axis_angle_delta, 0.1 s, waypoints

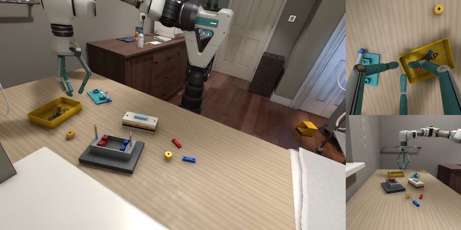R 591 -358 863, 1 -1 -100, 66 -75 1, 26, tips 0 -20 199, 17 10 199, -17 10 199. Base. Camera 1042 172 1214, -80 -22 -55, -35 93 14

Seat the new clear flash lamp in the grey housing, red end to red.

position: -4.4 2.2 -0.2; rotation: 0.30 0.93 0.21 0.5; gripper: 2.7; thumb: 0.0 0.0 0.0; index: 0.0 0.0 0.0; middle: 0.0 0.1 0.0
base: 0.0 0.0 0.0
